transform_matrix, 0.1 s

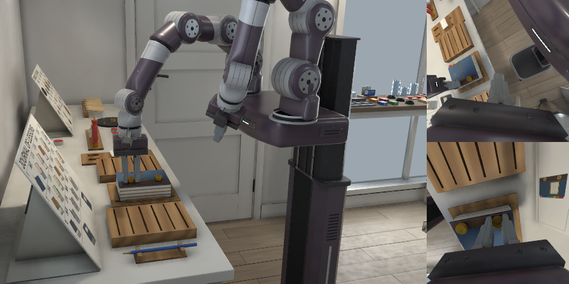R 481 23 942, 0 0 -100, 100 -5 0, 22. L 242 98 1072, 3 -53 -85, -77 54 -36, 0. Base. Camera 645 1284 1426, -30 -91 -28, -95 30 3
right matrix: 0.048 0.999 0.001 0.481 0.999 -0.048 0.004 0.023 0.004 0.001 -1.000 0.942; gripper: 0.022
left matrix: -0.643 -0.766 0.027 0.242 -0.661 0.536 -0.525 0.098 0.387 -0.356 -0.851 1.072; gripper: 0.000
base: 0.000 0.000 0.000

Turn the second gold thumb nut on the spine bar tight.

right matrix: 0.496 0.868 0.002 0.480 0.868 -0.496 0.002 0.023 0.003 0.001 -1.000 0.942; gripper: 0.008
left matrix: -0.644 -0.765 0.029 0.242 -0.661 0.536 -0.525 0.098 0.386 -0.357 -0.851 1.072
